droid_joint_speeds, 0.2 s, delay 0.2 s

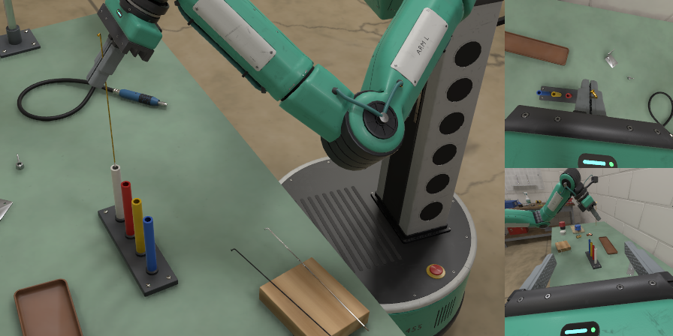R joints 43 27 -14 103 -75 70 -47, 606 -114 1176, 13 99 -7, 98 -12 15, 110. L joints 67 42 -41 100 -132 99 42, 711 307 1119, 59 5 -81, 10 -99 1, 1. Torso joints 628. Camera 859 1333 1857, -27 -69 -67, -94 34 2

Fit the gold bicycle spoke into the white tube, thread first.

[0.00, 0.00, 0.00, 0.00, 0.00, 0.00, 0.00, 0.00, -0.04, 0.00, -0.01, 0.01, -0.02, -0.04, 0.01, 1.00, 0.000]
